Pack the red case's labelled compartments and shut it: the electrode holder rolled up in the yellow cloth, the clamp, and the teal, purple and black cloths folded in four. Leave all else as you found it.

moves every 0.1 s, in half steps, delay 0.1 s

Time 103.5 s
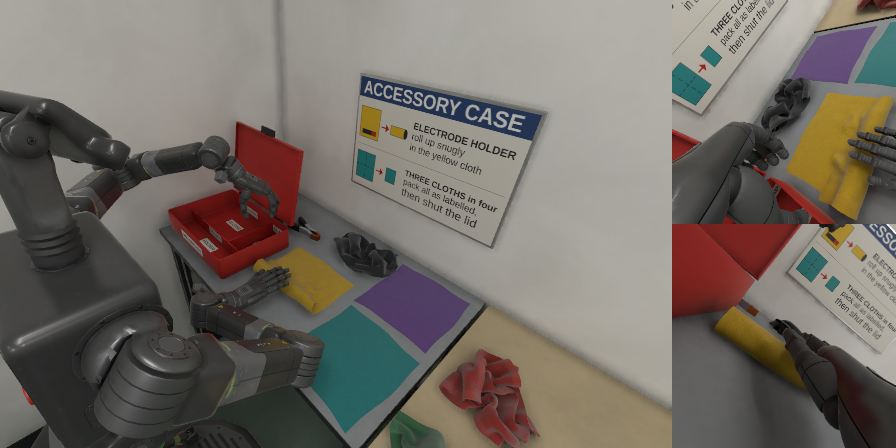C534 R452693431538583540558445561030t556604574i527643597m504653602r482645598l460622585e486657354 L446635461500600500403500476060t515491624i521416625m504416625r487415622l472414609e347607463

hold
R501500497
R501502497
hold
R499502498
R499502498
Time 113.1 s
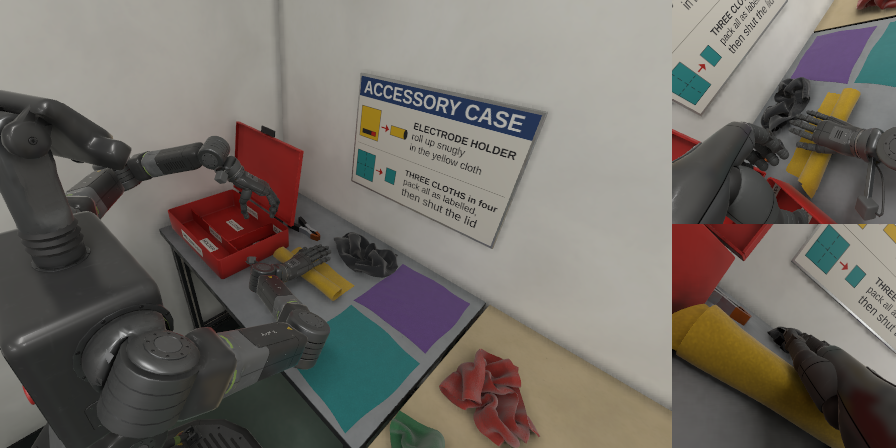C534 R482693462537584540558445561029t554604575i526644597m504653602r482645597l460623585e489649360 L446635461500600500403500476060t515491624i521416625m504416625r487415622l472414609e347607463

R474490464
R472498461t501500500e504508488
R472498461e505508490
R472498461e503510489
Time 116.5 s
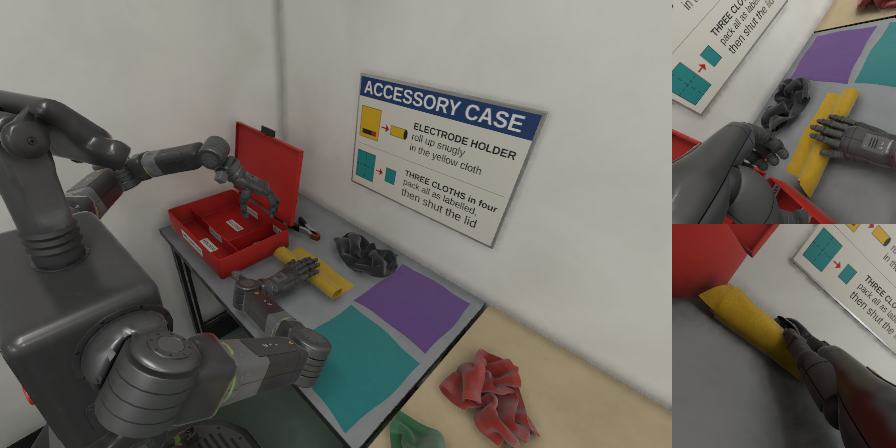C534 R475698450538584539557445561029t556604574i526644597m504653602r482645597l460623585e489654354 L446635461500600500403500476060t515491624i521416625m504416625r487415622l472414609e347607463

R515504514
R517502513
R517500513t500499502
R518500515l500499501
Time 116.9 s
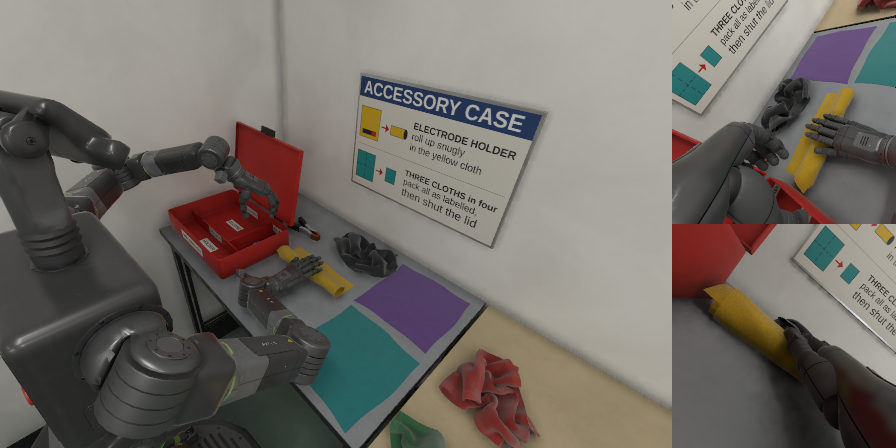C534 R478698454538583540557445561029t556605573i526644597m504653602r482645597l460623584e489653355 L445635461500600500403500476060t515491624i521416625m504416625r487415622l472414609e347607463

R518502515t500498503
R517504513t501498503
R517504513
R517504513t501497504
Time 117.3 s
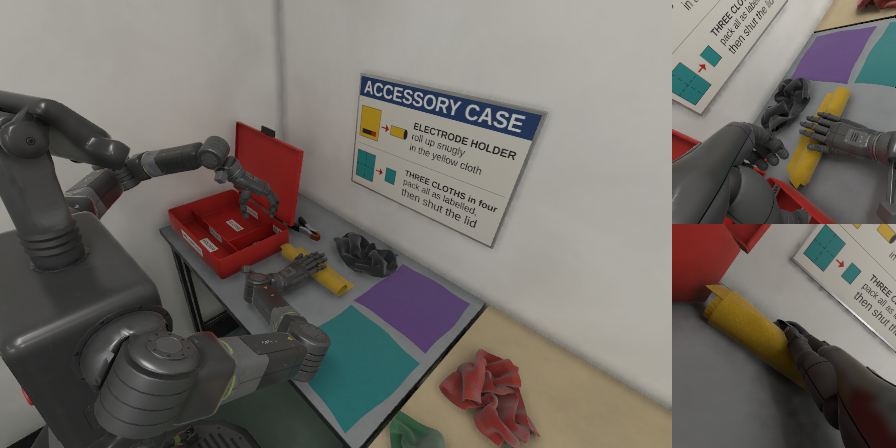C534 R481697458538583541557445560028t555605572i526644597m504653602r482645597l460622585e489652357 L445635461500600500403500476060t515491624i521416625m504416625r487415622l472414609e347607463

R517504513t501497504
R516504511t501497505
R516504511
R517504513t502497505
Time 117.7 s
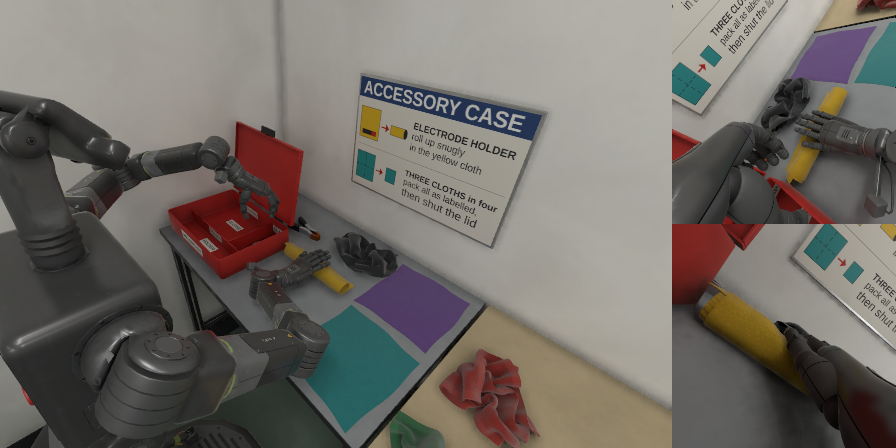C534 R484697461538583541558445560029t555605573i526644597m504653602r482645597l460622585e488652358 L446635461500600500403500476060t515491624i521416625m504416625r487415622l472414609e347607463

R519506512
R519504512t502496505
R518504510t501497504
R517506513t501497503
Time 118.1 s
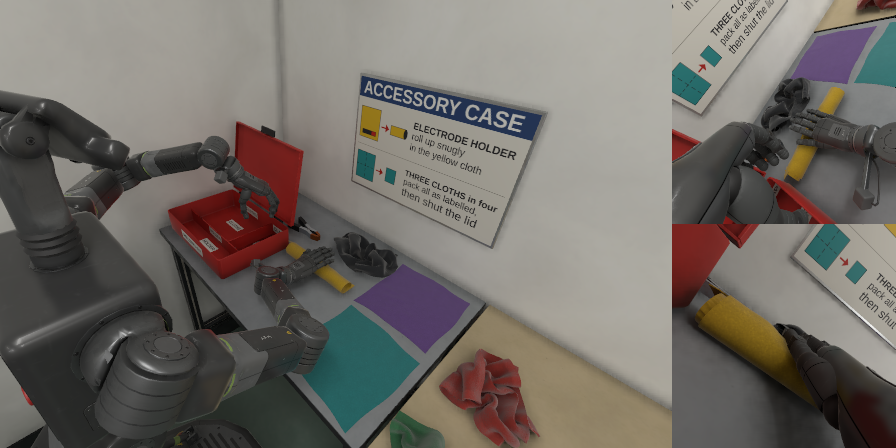C534 R487696464538583540558445560030t556603576i526644597m504653602r482645597l460622585e488650360 L445635461500600500403500476060t515491624i521416625m504416625r487415622l472414609e347607463

R517506513t501498502
R517504513
R514504512t503498501
R514504512
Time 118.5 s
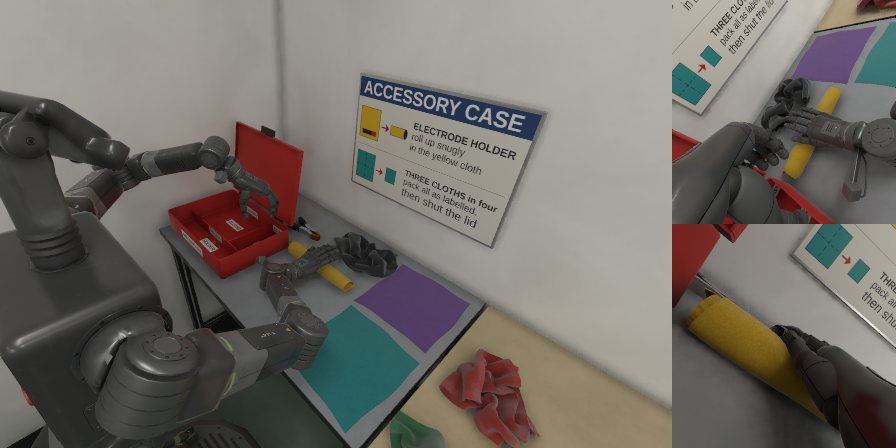C534 R490696467537584540558445560031t555603576i526644597m504653602r482645597l460622585e487649362 L446635461500600500403500476060t515491624i521416625m504416625r487415622l472414609e347607463

R514502512
R515500514
R515502514t502499500
R514502512t502500500
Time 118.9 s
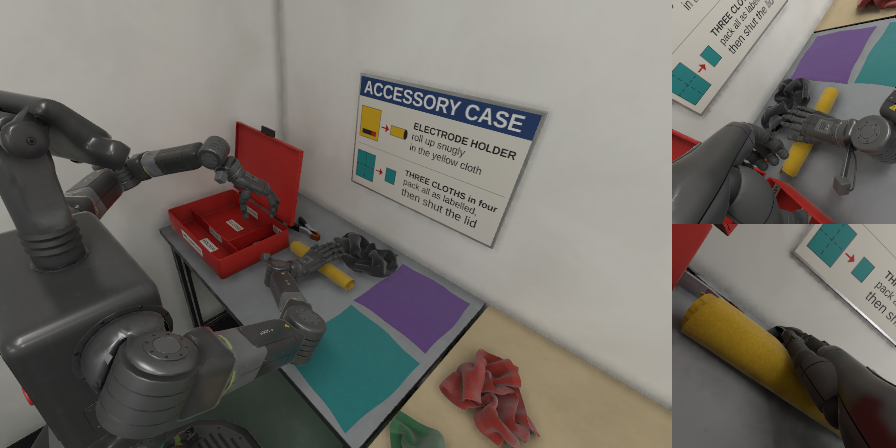C534 R493696470537584540558445561031t556603576i526644597m504653602r482645597l460622585e486648363 L446635461500600500403500476060t515491624i521416625m504416625r487415622l472414609e347607463

R514500512
R514502512t501500500
R517502513
R519502512t499501500
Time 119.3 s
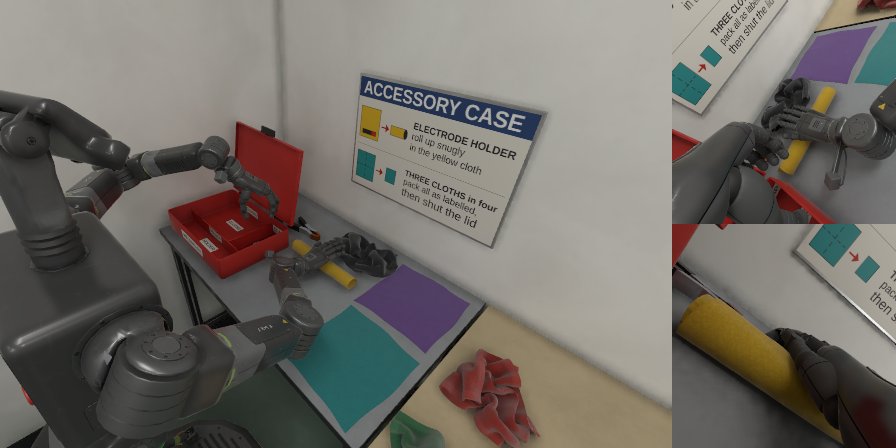C534 R496695474537584540558445561031t557603575i526644597m504653602r482645597l460622585e483646366 L445635461500600500403500476060t515491624i521416625m504416625r487415622l472414609e347607463

R519502512
R519504512t498501500
R519502512t499501500
R519504512t498501500
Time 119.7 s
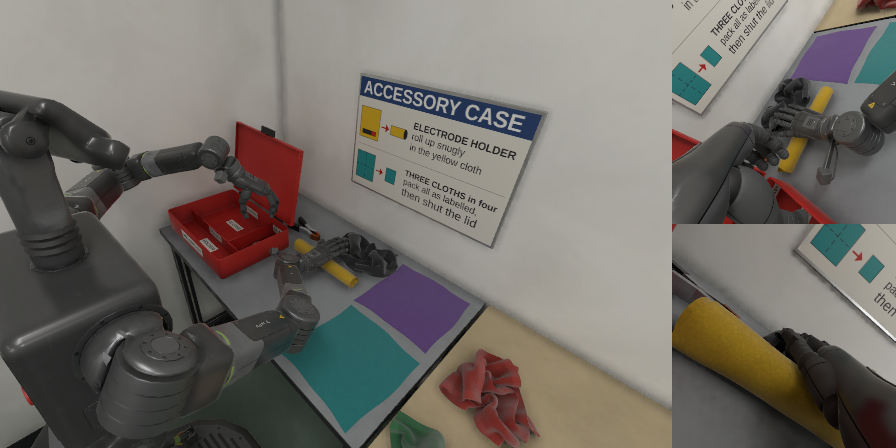C534 R499695477537584540558446561031t557603575i526644597m504653602r482645597l460622585e482645368 L445635461500600500403500476060t515491624i521416625m504416625r487415622l472414609e347607463

R517502513t500500499
R512502509
Rt500500499
Rt501500500
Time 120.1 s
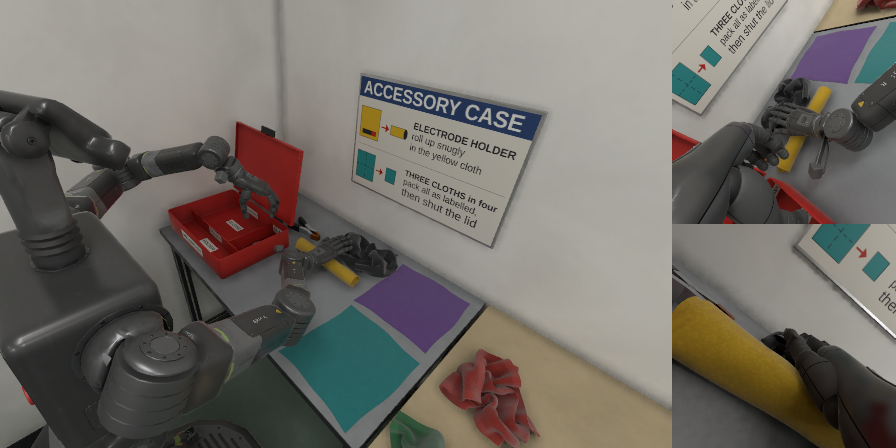C534 R502695480537584539558446561029t555604574i526644597m504653602r482645597l460622585e479643371 L446635461500600500403500476060t515491624i521416625m504416625r487415622l472414609e347607463

hold
hold
R501488495t499500501
R500474493t500499501
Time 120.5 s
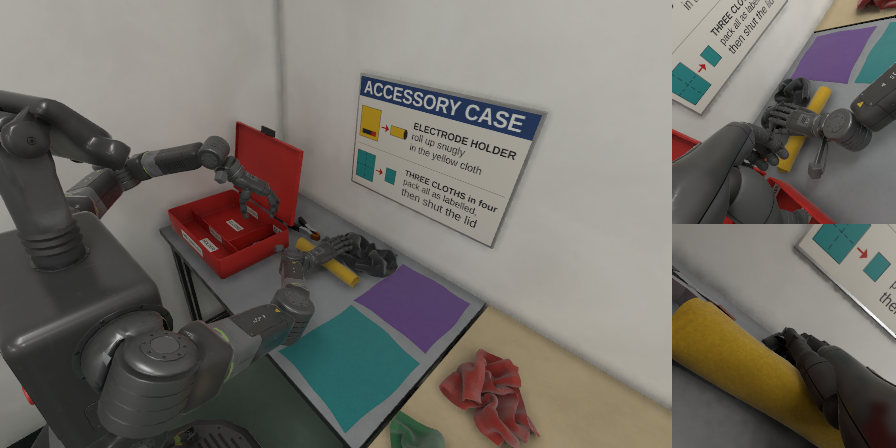C534 R502694480537584539558446561030t556604574i526644597m504653602r482645597l460622585e480643370 L445635461500600500403500476060t515491624i521416625m504416625r487415622l472414609e347607463

R501458486
R500450477t499500500
R504448465497498502500
R505448455493494504500t500501500e563484462
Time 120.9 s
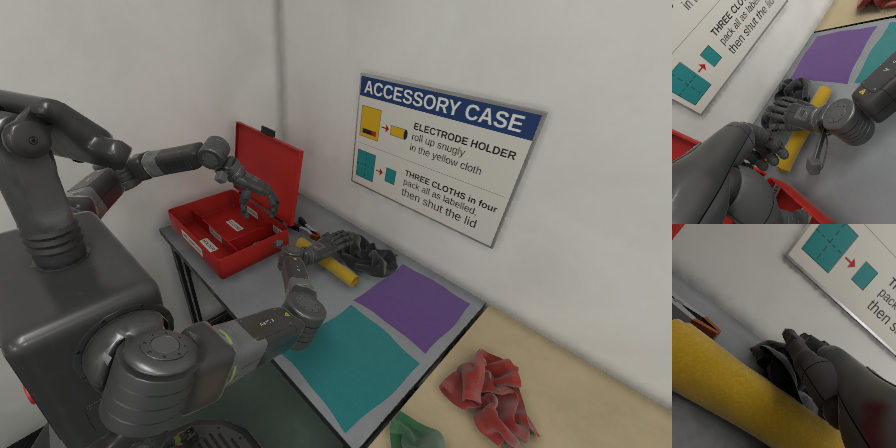C534 R502686477538584539558446561030t556603575i526644597m504653602r482645597l460622585e485643367 L446635461500600500403500476060t515491624i521416625m504416625r487415622l472414609e347607463

R508452448492492507500e566480455
R512458442491492508500 L502498496i500499500r500499500l500499500
R513462436489492509500t501500500 L509500499502498499500
R513460436491492508500t501500500 L517502501502496499500t500501500i500498500m500499500l500498500
